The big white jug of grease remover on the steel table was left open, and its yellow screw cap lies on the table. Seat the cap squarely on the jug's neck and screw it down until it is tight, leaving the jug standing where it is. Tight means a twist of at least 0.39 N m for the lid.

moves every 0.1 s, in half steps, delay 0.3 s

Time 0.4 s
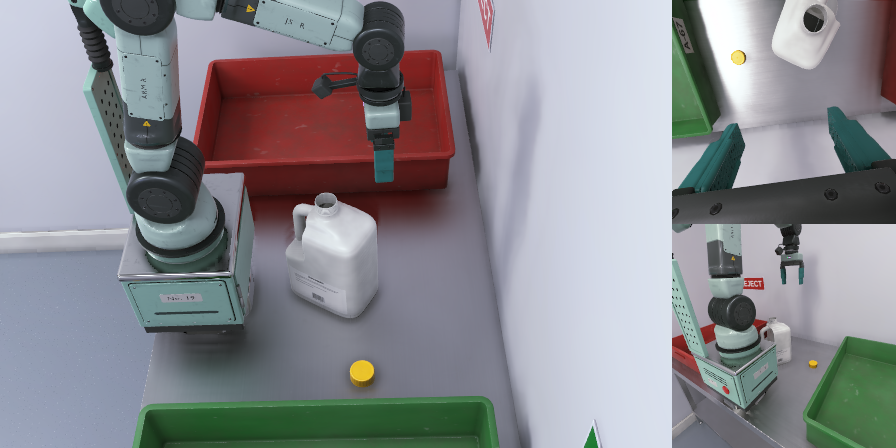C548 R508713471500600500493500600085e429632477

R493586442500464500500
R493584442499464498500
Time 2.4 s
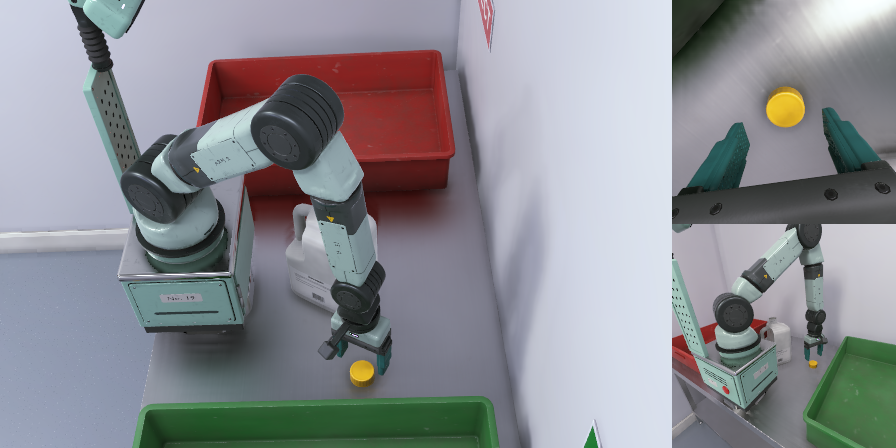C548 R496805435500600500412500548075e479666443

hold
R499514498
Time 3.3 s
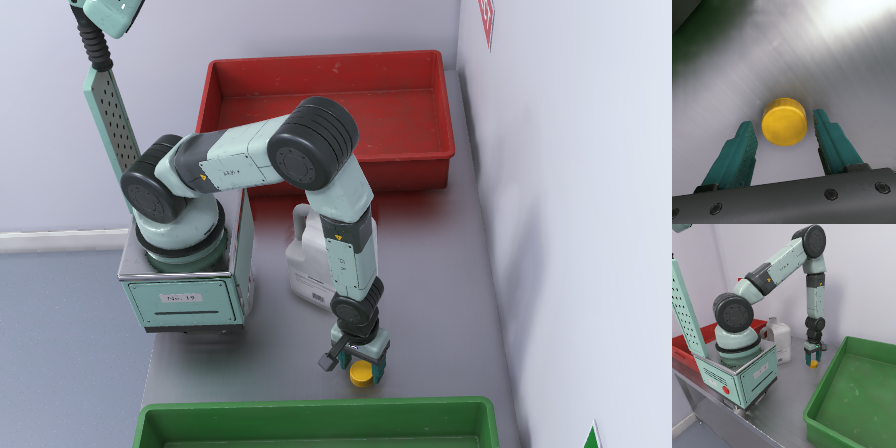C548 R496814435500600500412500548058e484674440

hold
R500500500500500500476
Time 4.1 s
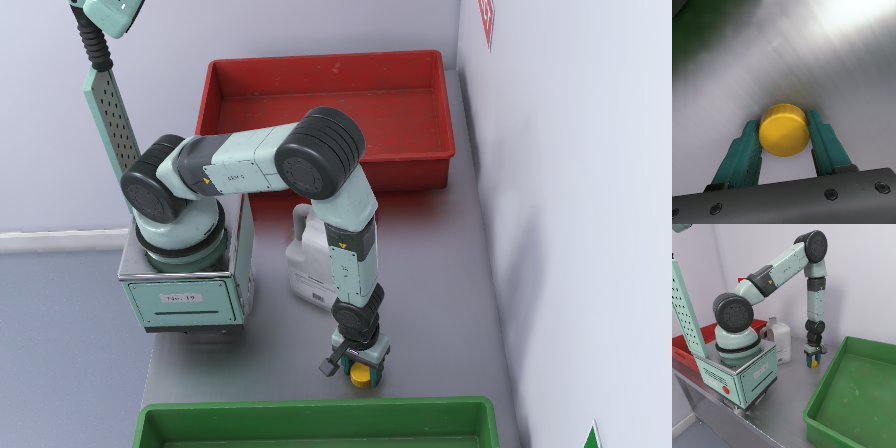C548 R496817435500600500412500548047e486677440

R502446487
R505420477
R506404469501502502500
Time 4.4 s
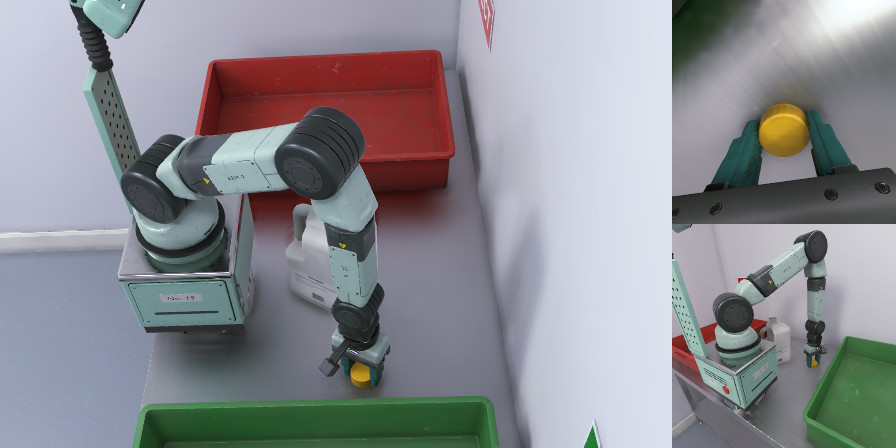C548 R496815434500600500412500548047e485675440

R503394473
R502390483500498500500e429422529
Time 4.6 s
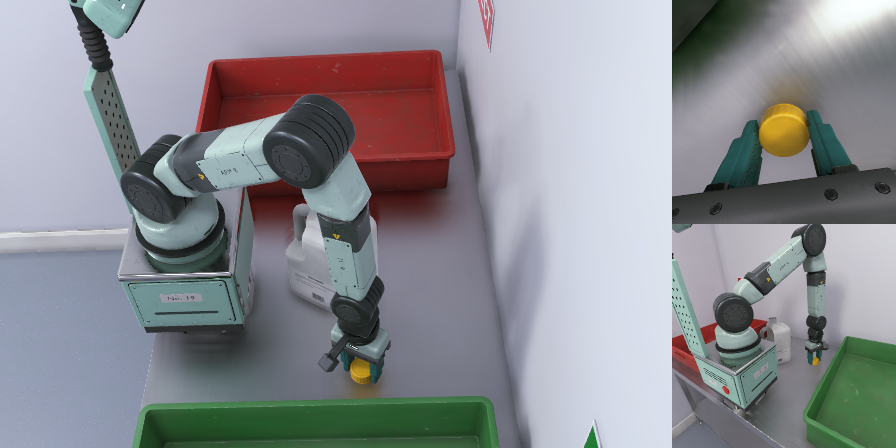C548 R496806432500600500412500548047e479668440

R497390499500488500500
R493390513500480500500
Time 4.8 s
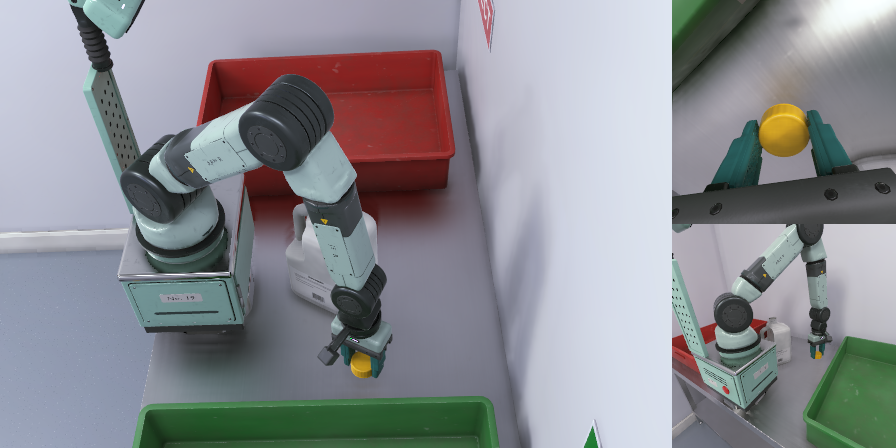C548 R497798429500600500413500549047e476664441

R490394528500472500500
R488400541501464502500
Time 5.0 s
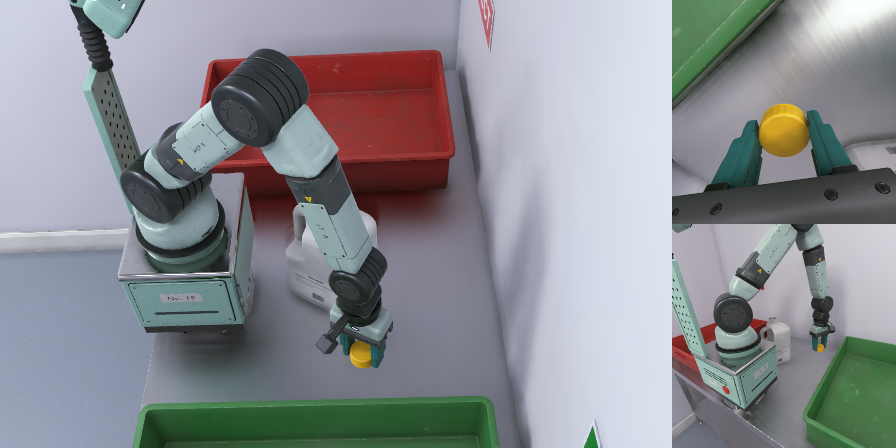C548 R497783428500600500411500545047e464651446

R486404553501460502500
R484414563501462502500
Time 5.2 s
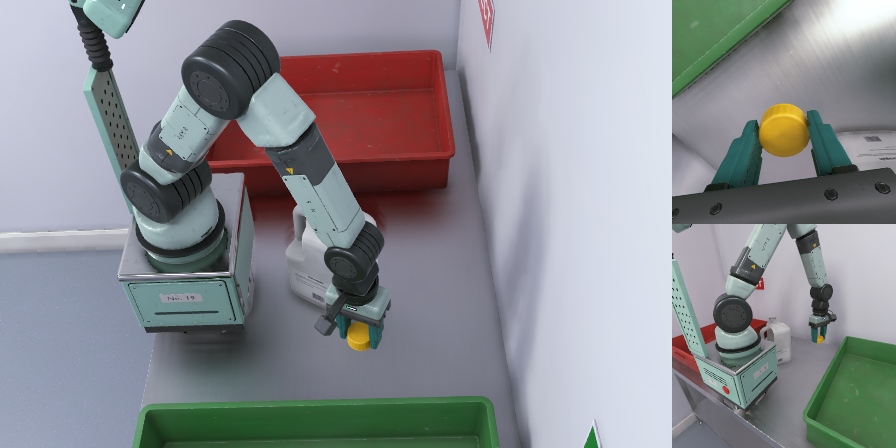C548 R496771431501600500407501536047e455644451

R480422577500462500500
R478432585500462500500
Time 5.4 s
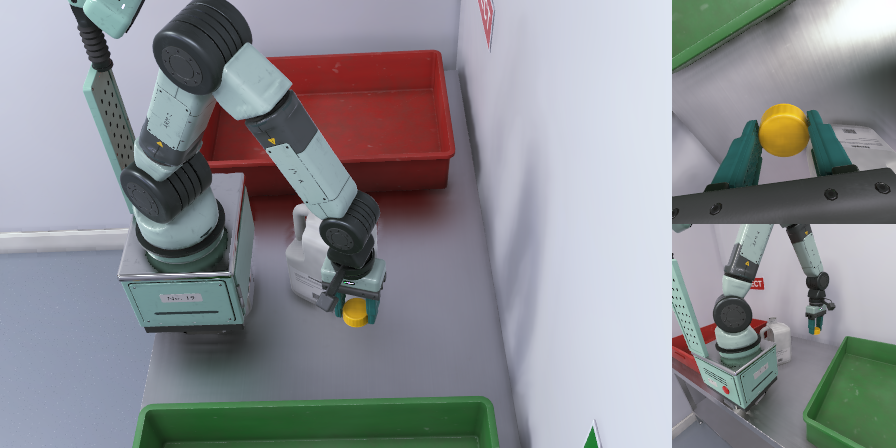C548 R494760437500600500402500522047e446639457

R477440592501460502500
R477452599501460502500
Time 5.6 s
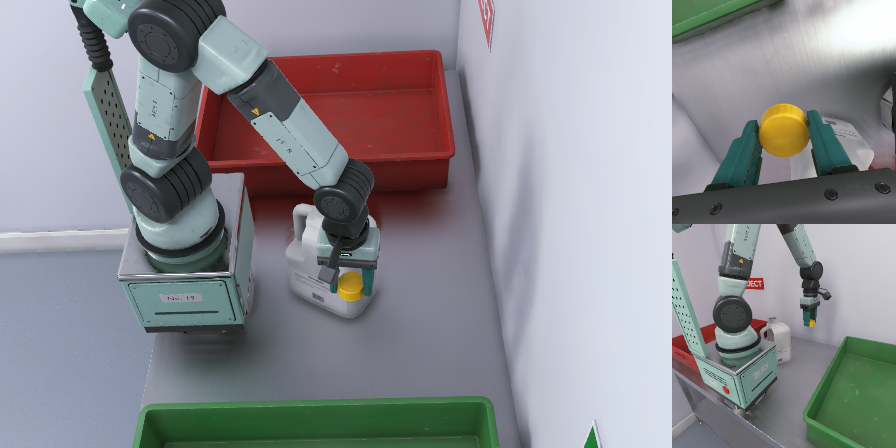C548 R493753442500600500401500511047e442636461

R475468605503460501500
R475482609502460499500
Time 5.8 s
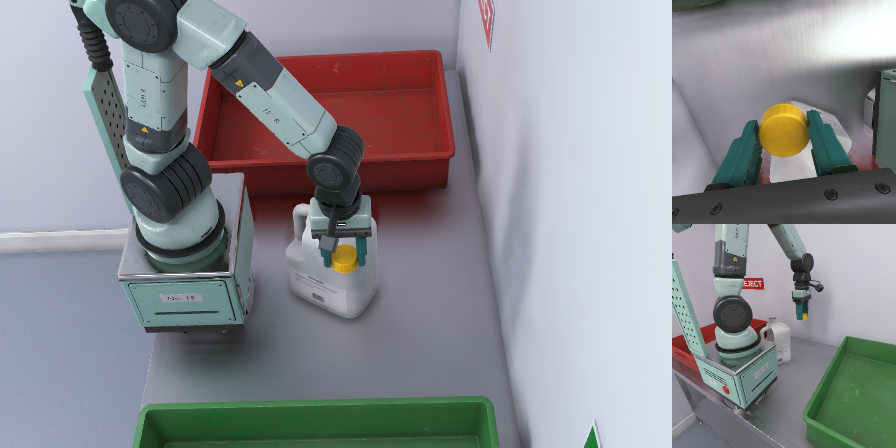C548 R490746452500600499400500497047e434633468

R476498602501462502500
R480508588501462502500
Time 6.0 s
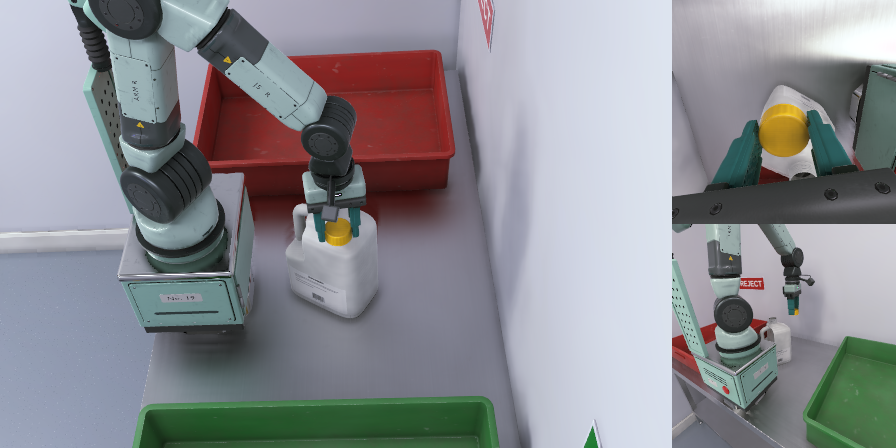C548 R488741463500600499402500482047e427632474

R483514573502460499500
R488516557502462499500
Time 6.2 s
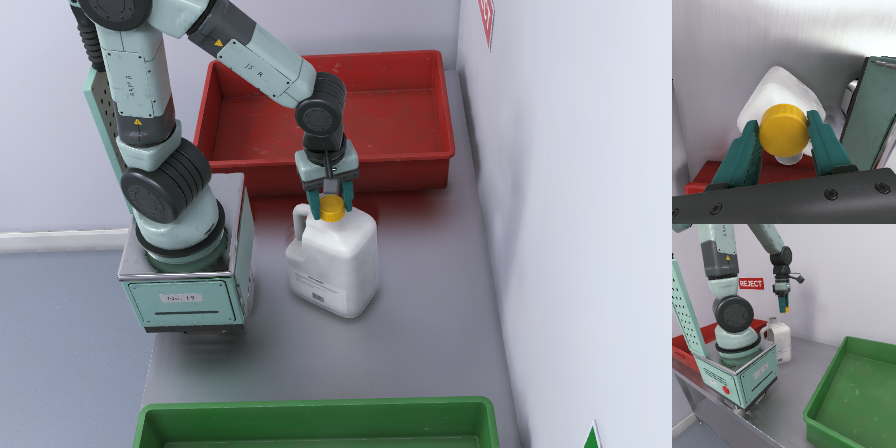C548 R485740474500600499405500468047e421631479

R492514539503474501500
R496510525501482502500
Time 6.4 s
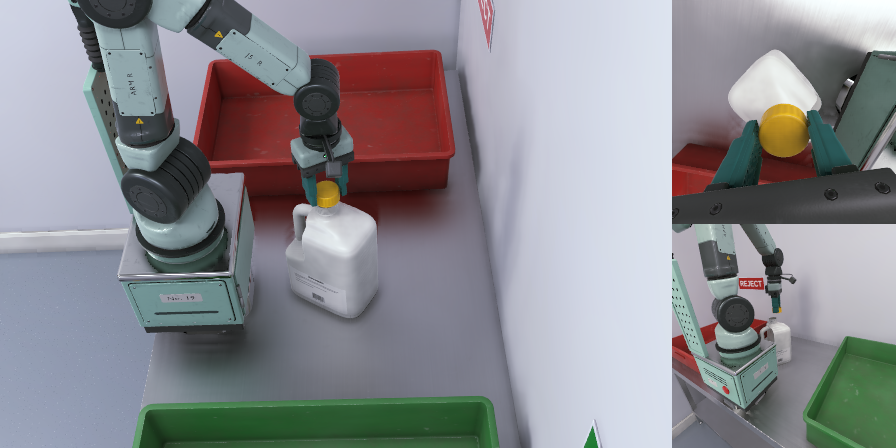C548 R482742485500600499413500451047e419631481

R498506513500488500500
R498502505500492500500
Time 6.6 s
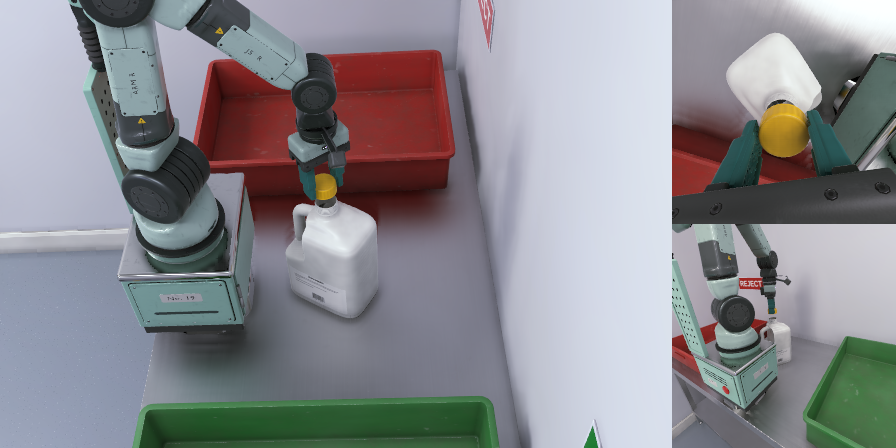C548 R481743489500600500419500442047e420631481

R499500503502496499500
hold
